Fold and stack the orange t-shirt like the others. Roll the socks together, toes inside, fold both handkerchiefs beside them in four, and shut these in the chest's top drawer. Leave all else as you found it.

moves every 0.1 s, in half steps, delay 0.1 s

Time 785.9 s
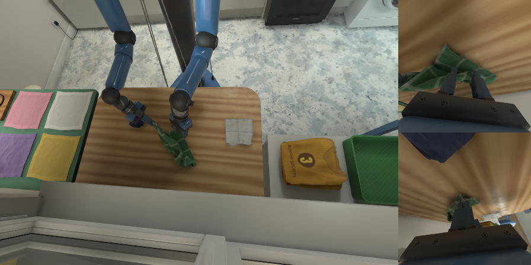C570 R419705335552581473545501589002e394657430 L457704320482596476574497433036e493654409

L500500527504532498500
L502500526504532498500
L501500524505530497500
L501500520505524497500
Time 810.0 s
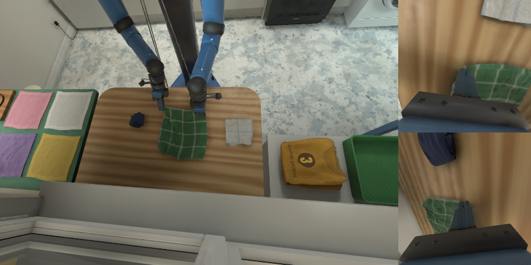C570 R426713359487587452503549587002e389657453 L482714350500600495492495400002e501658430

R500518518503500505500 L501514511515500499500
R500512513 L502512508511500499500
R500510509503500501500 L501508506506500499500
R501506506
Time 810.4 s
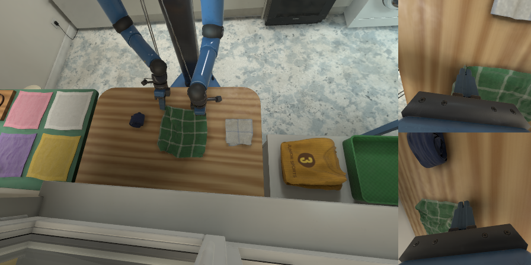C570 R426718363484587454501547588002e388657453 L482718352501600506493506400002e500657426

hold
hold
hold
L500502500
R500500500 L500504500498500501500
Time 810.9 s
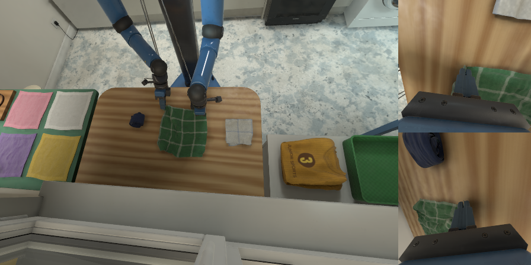C570 R426718364484588454501546589002e387657453 L482718352501600507493507401002e500657426

L499508503496500500500
R499502503 L499512503494500501500
R499502503 L500512500494500501500
R501502502 L500510500494500501500
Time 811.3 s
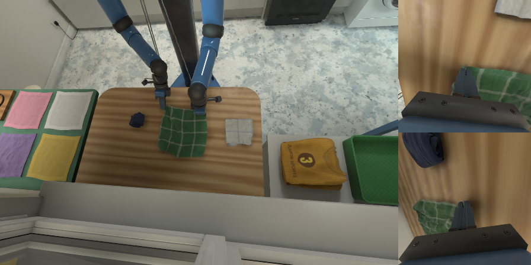C570 R426719364484588454501546589002e387657453 L482720353500600504492504400002e500658428

L501508502494500501500
R500502500 L501506502
hold
L500502500
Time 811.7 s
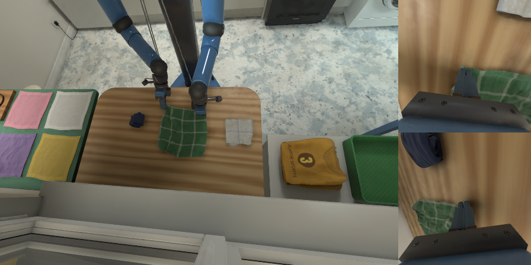C570 R426719364484588454501546589002e387657453 L482722353500600500493500400002e501658430

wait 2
L500502500500500500504
R500498500498500501506 L499502503500500500509
L501502506
R500500500500500500509 L500502509500500500521
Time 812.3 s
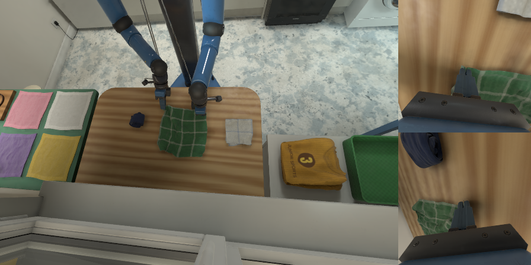C570 R426719364484587454501547588002e387657454 L482722353500600500493500400002e501658430

L502502513
R500500500500500500504 L503502514502500499529
L502502513
L501502511500500500532
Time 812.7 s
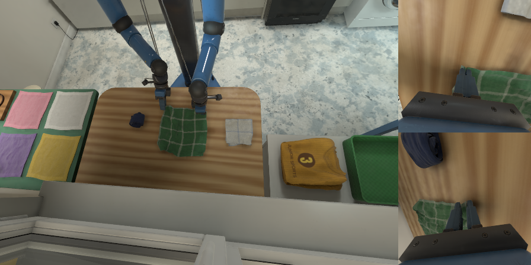C570 R426719364484587454501547588015e387657454 L482722355500600500493500400002e501658432

L500502509
hold
hold
hold
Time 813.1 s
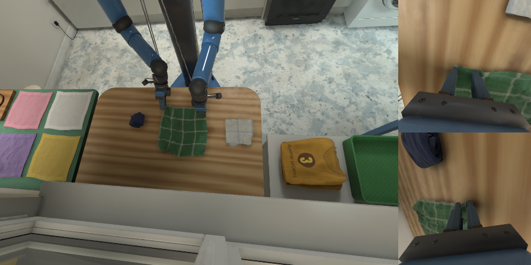C570 R426719364484587454501547588015e387657454 L482722356500600500492500400034e502658434

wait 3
R499494503502500499500 L501498502
R498488505502500499503 L501492502
R498484510503500496500 L500486500
R499482512504500495504 L499482498
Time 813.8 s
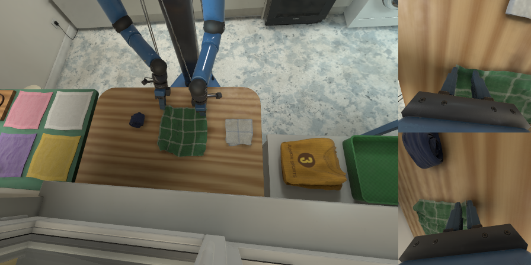C570 R426718364484588454501546589015e387657454 L482721357500600500492500400034e502658434

R497478508505500493500 L500478496
R497476504507500492503 L498476492500500500503
R499476494510500493500 L496478484
R502480481512502494504 L494478476
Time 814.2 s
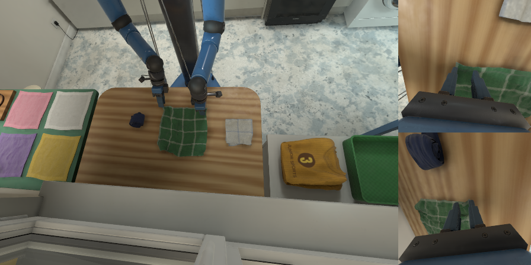C570 R425713366489590458503542591022e386657456 L482717356500600500493500400034e502658433

R505486466518502495500 L494480467
R508488453521500496503 L493484461
R509490444520500494500 L492486454
R508492442518502495504 L491486453
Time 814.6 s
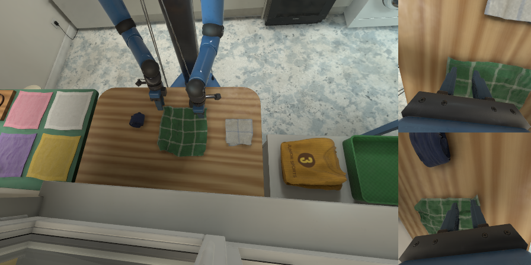C570 R426710359492595470505531595029e393658447 L481712349500600500493500400037e500657427

R507490440519502497500 L490484454
R510490441521500496504 L490484454500500500503
R511490443520500494500 L490486454
R507492444518502495500 L492486454
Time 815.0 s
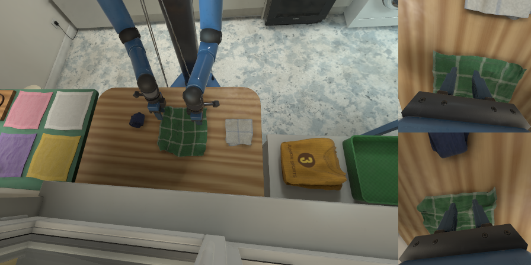C570 R428708346496599484507516598037e401657429 L478709339500600500493500400037e497656416

R507492452516502496500 L493486461
R506492459514500497503 L492488468
R504492469510500497500 L494492476
R504494478506500499500 L495494482
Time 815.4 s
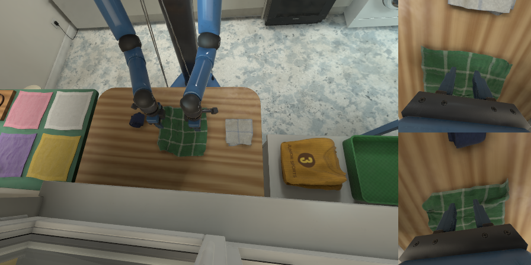C570 R430707335499600497508503600040e405652413 L477707330500600500493500400040e495653407

R503498487 L497496490
hold
hold
hold
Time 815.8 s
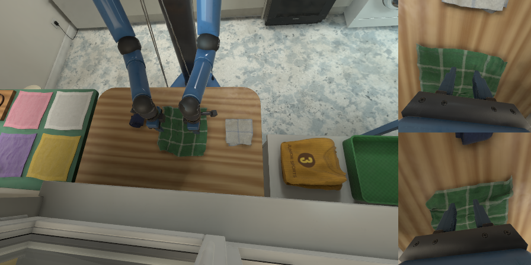C570 R430706332499600500508500600040e406650408 L476706327500600500493500400040e495652405

hold
hold
R500510500e500512500 L500510500e500512500
R500526500e500528500 L500526500e500528500
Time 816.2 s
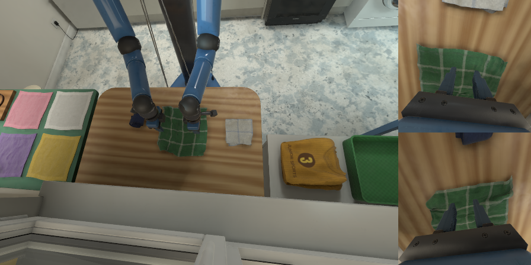C570 R430706332499600500508500600040e406650408 L476706327500600500493500400040e495652405

R498538501e500540500 L500540500e500540500
R500542500e498542501 L500544500e500542500
R500538500e500542500 L500538500e500542500
R501526502e500530500 L501524502e500530500
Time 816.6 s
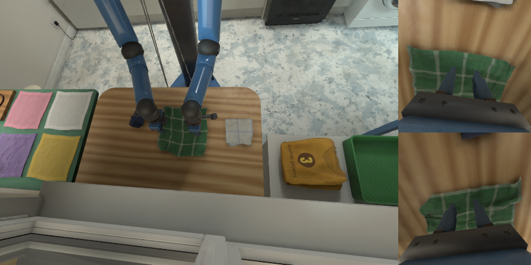C570 R430715332499600500508500600040e406657408 L476715327500600500493500400040e495660405

Re500514500 Le500512500
L500500500
R500500500
hold
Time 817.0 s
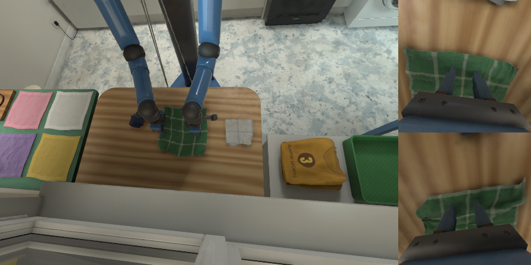C570 R430717332499600500508500600040e406661408 L476717327500600500493500400040e495664405

hold
R498500501 L497500499500498500500
R496498502501502497500 L496500500500494500500
R495496503500504496500 L492498497500486500500
R493494504498504496500 L488498495500478500500
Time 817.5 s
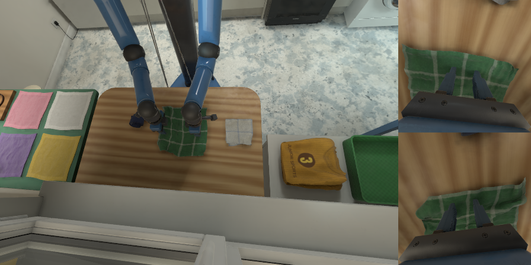C570 R430717332500600500508500600040e406661408 L476717327500600500495500400040e495664405

R491494505497504495500 L484498495500474500500
R489494505499506494500 L481496494500470500497
R489492505499506494500 L481496494500470500500
R489492505499506494500 L481496494500470500500
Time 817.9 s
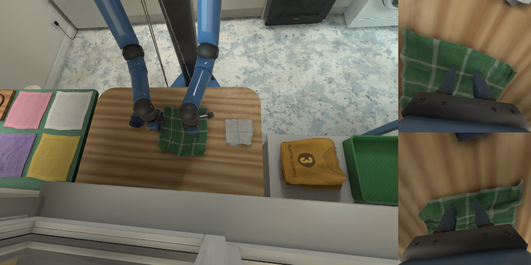C570 R428716333504600499512501599040e404662411 L472717326500600500514500401040e493663403

R489492505499506494500 L483496493500468500500
R489492505499506494500 L483496493500468500500
R489492505499506494500 L481496494500470500500
R489494505499506494500 L481498494500470500500
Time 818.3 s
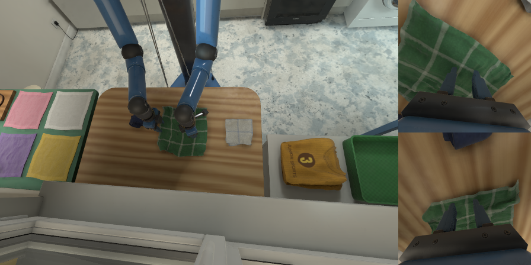C570 R426714334509600497517501599040e402664413 L468716324500600500537500407037e491662401

R489492505499506494500 L481498494500470500500
R489492505497506495500 L481496494500470500497
R489492505497506495500 L483496493500468500500
R490492507499506494500 L483496493500468500500
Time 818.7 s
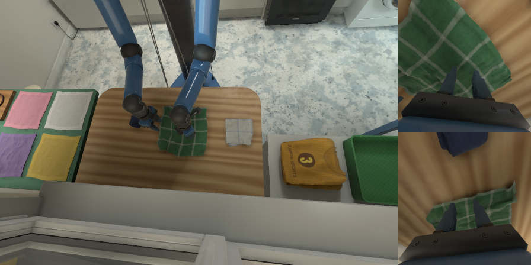C570 R423712335513599495521502598040e400665416 L464715323501600500557500418037e490660398

R489492505499508494500 L481496494500470500500
R488492504499506494500 L481496494498470501500
R489492505499506494500 L481496494498470501500
R489494505499506494500 L481496494500470500500
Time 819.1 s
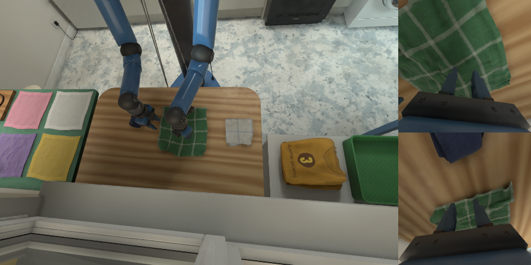C570 R421711336518598494526502597040e399665418 L460715321500600500575500434034e488659396

R489492505499506494500 L483496493500468500500
R491492505499506494500 L483498493500468500497
R489492505499506494500 L480496492500470500500
R489492505497506495500 L481496494500470500496
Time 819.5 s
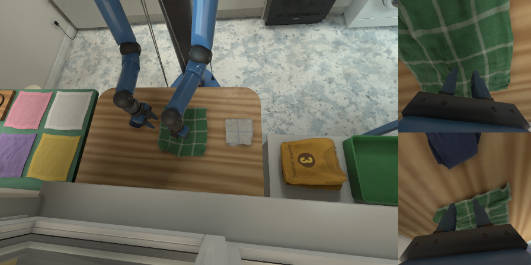C570 R419709338522597492531501595040e397666421 L456714320500600500589500454034e486658394

R489492505497506495500 L481496494500470500500
R488492504499506494500 L481496494500470500500
R489492505499506494500 L483496493500470500500
R489492505499506494500 L483498493500468500500
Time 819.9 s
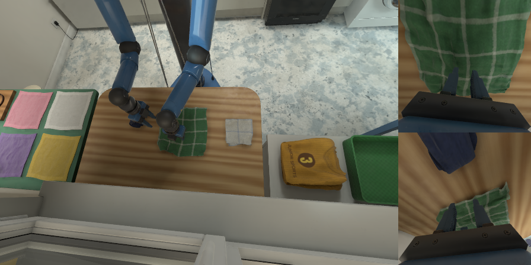C570 R416707339526596489535501594040e396667423 L452713319501600500597499476030e483656392

R489492505499506494500 L481496494501468502500
R489492505499506494500 L481496494498470501500
R487492502497508495500 L481500494498470501497
R488494499496508493500 L481500494500470500500
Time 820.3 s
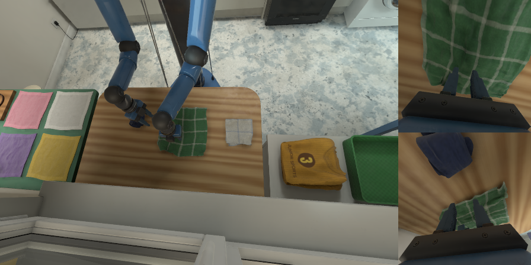C570 R414706340530595487540500592040e395667425 L448713317500600500600500500030e481654390

R488496499498508492500 L479504495500470500500
R487496496496510493500 L477508494500470500500
R486496491496512493500 L477510494500468500500
R485496492496512493500 L477508494500468500500
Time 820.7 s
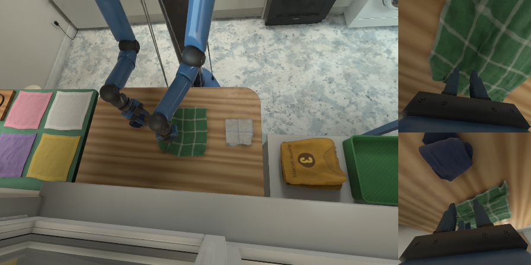C570 R411705339534592483546500589040e394668428 L443714316500600500597500523027e478652387

R486498494495512491500 L478510496500470500500
R486498494494510492500 L479508495500470500500
R487498493496510493500 L480510497500472500500
R490496494497508495500 L483512498498478501500
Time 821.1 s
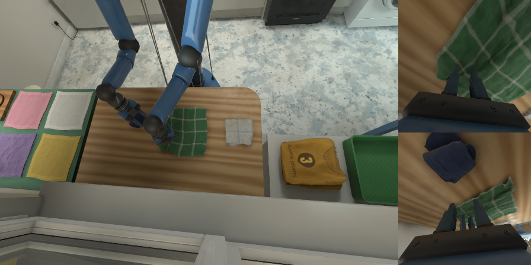C570 R408704338538590476553500585040e393668429 L438716315500600501589499546027e475649385

R494498496 L489516497498488501500
R498500501499502498500 L497520499
L502518499
L503516501
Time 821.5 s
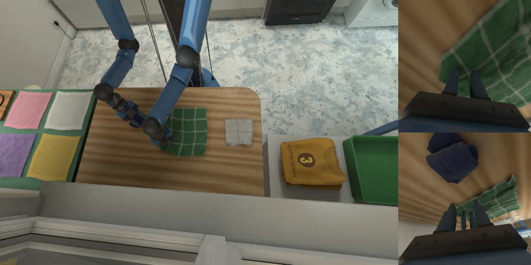C570 R406704337539588474557499582040e393668430 L436720314500600500584500555027e474647383

L500510500
L500506500500500500497
hold
hold
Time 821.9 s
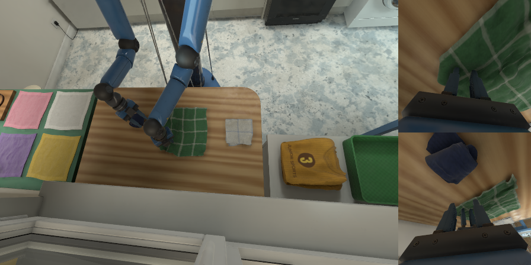C570 R406704337539588473557499582040e393668430 L436722314500600500584500555027e473647383

L500504500500500500496
hold
L501504502500500500503
hold
hold
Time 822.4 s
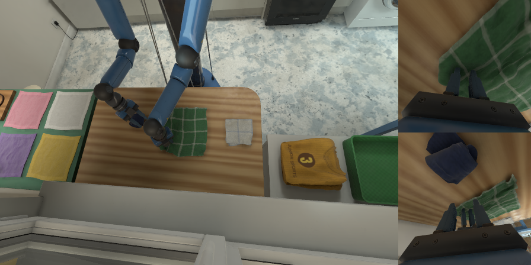C570 R406704337539588473557499582040e393668430 L436722314500600500584500555023e473647383

L501504502502500499497
hold
hold
L501504502500500500497
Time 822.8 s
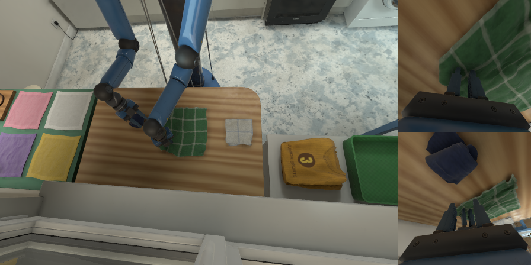C570 R406704337539588473557499582040e393668430 L436722314500600500584500555021e473646382

hold
hold
L501504502500500500496
hold
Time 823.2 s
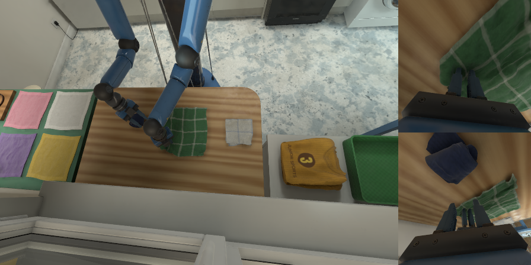C570 R406704337539588473557499582040e393668430 L436722314500600500584500555014e473647383

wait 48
L501504502500500500495
hold
hold
hold
hold
hold
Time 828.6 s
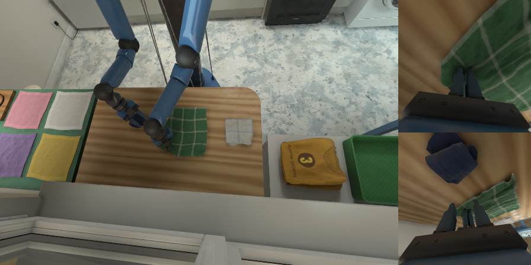C570 R406704337539588473557499582040e393668430 L436722314500600500583500555007e473647383

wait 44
L501502502502500499495
hold
hold
hold
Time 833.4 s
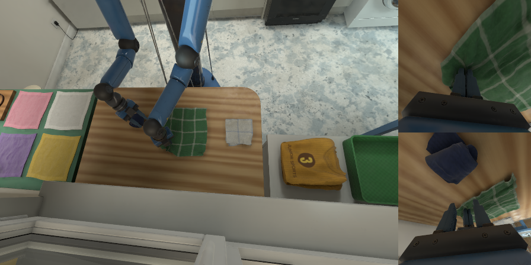C570 R406704337539588473557499582040e393668430 L436722314500600500583500555007e473647383

hold
hold
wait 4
L500500500499500503500
L500496500496500506500
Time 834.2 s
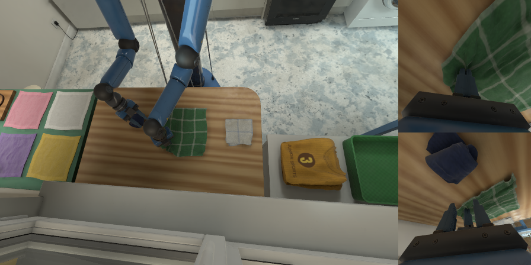C570 R406704337539588473557499582040e393668430 L436722314500600500583500555002e473647383

L499488498492500511500
L496480497489500517500
L496472497486500521500
L496470497483500524500
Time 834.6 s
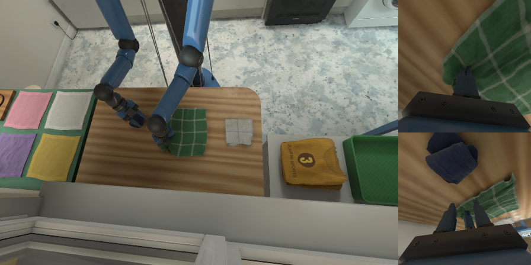C570 R406704337540588474557499582040e393668430 L435719314490599494583512555002e477651387

L495476498483500524500
L495482498483500524500
L496484497484500526500
L496486497484500526500
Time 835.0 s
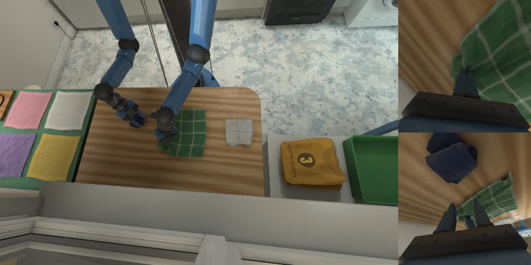C570 R406704337540588473557499582040e393668430 L434714313472594482579534552002e484658396

L496486497483500524500
L496486497481500525500
L497484499481500525500
L497484499483500524500
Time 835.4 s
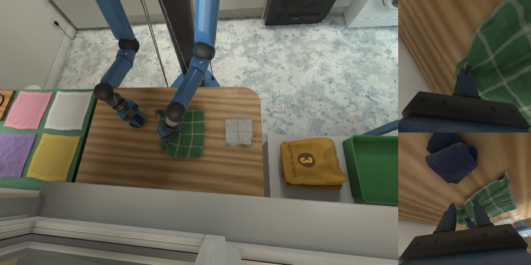C570 R406704337540588473557499582040e393668430 L434711312455584470570554546002e489662403

L496484497484500526500
L496486497484500526500
L497486499484500522500
L499486498487500518500
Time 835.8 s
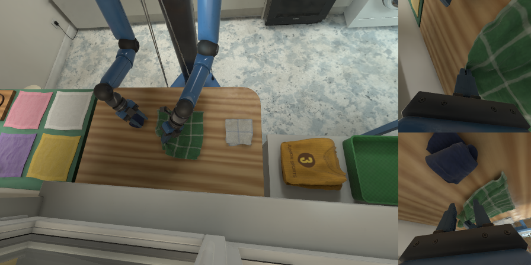C570 R406704337539588473557499582040e393668430 L433707312440570461558572539002e493665410

L498492501491500514500
L500496500495500507500
L500498500497500504500
hold
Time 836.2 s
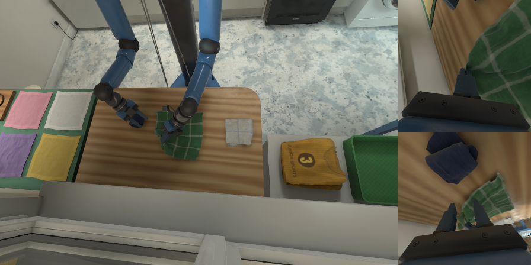C570 R406704337539588473557499582040e393668430 L433706312435562457552578534002e495666414

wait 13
L501502502
L503506501
L504512503501500497500
L507512505504500494500
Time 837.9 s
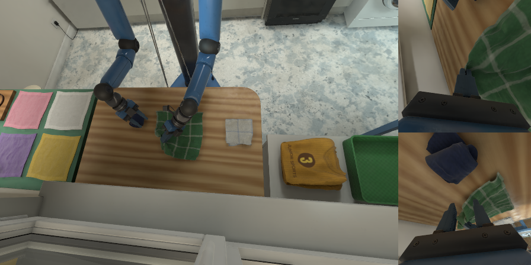C570 R406704337539588473557499582040e393668430 L433706312434562457552579534002e495666414

L511512508505500493500
L514514511505500493500
L517514511506500490500
L520512512506500490500
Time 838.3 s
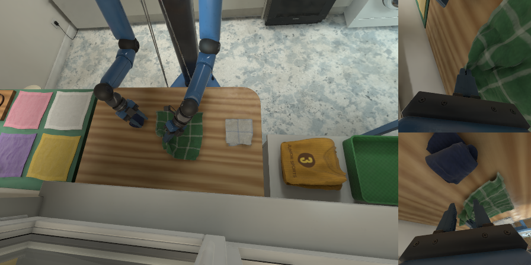C570 R406704337539588473557499582040e393668430 L435709314438566459555575537002e496667414

L521514514506500490500
L519516515508500489500
L517516511508500489500
L517516511509500486500
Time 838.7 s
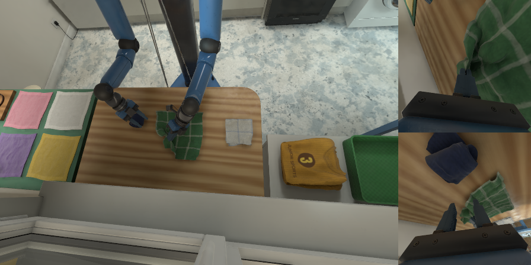C570 R406704337539588473557499582040e393668430 L440712317443573462561568540002e496667415

L514514511508500489500
L511512508507500492500
L508510507505500493500
L505506504
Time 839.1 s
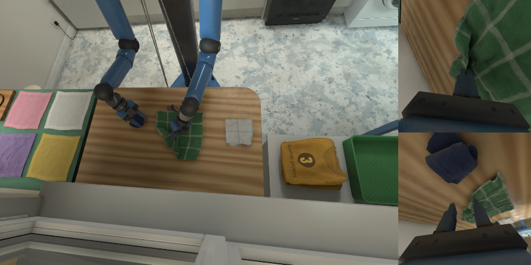C570 R406704337539588473557499582040e393668430 L443716319449580467566561544002e496667415

L504502503
hold
hold
hold
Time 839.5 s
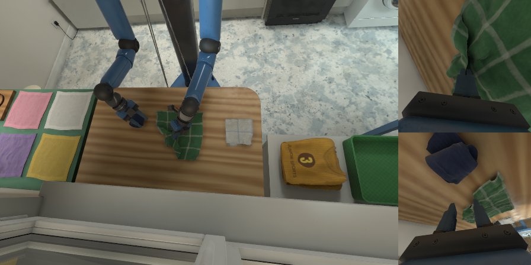C570 R406704337539588473557499582040e393668430 L444717319451581468567559545002e496667415

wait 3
R504500495500498500500 L500500500
R511502490500494500493
R520506483500490500500
R528510476500486500485
R535512468499482498500
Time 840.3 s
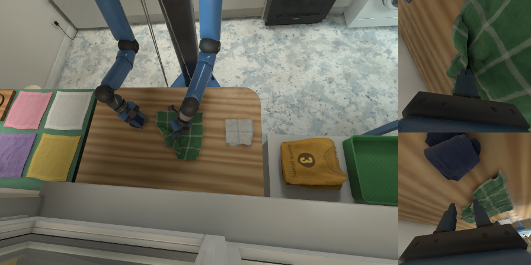C570 R409705335541588475553499585040e393668428 L444717319451581468567559545002e496667415

R540514464499478498482
R539514462499478498500
R540512464499478498492
R542512463498478496500
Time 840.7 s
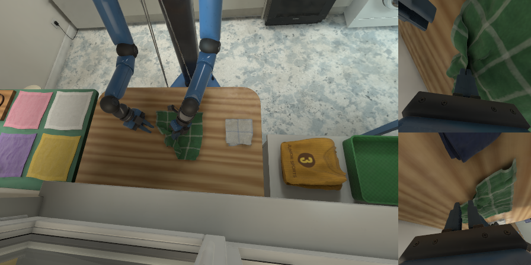C570 R417708327545587482540499592018e394665417 L444717319451581468567559545002e496667415

R540514464496480497500
R538516469497482499500
R535516475500486500497
R531518482
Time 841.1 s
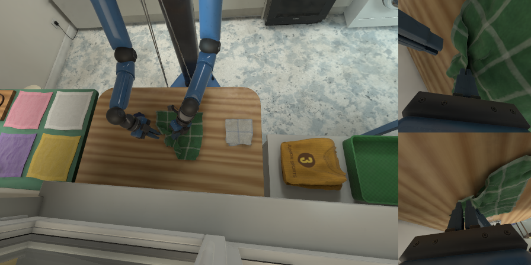C570 R426711319549586488525500597010e395661406 L444717319451581468567559545002e496667415

R528520488
R525520492
R521520494
R513520495
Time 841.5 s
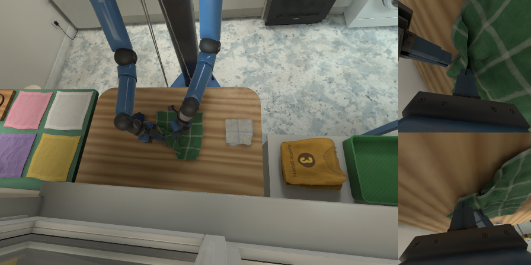C570 R432716316549587490522499598004e398659402 L444717319451581468567559545002e496667415

R505516497
R500512500499500498497
R500510500
R498508501
